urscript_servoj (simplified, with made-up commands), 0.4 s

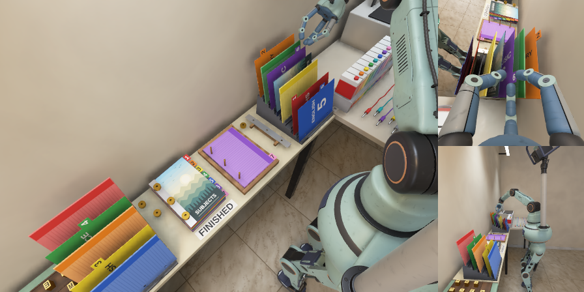R joints 49 55 56 40 104 -34, 459 -305 266, 10 78 -61, 95 -26 -17, 20, tips 0 -18 147, 15 9 146, -16 9 146. Torso joints 316. Base. Camera 59 434 803, 45 -35 -82, -68 -73 -6
servoj([0.8545, 0.9636, 0.9836, 0.7002, 1.8082, -0.5936])
rq_move(220)
set_thumb([0.000, -0.018, 0.147])
set_index([0.015, 0.009, 0.146])
set_middle([-0.016, 0.009, 0.146])
set_torso([0.316])
set_base([0.000, 0.000, 0.0000])

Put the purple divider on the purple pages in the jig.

servoj([0.8324, 1.0562, 0.8767, 0.6476, 1.7658, -0.6940])
set_thumb([0.000, -0.018, 0.146])
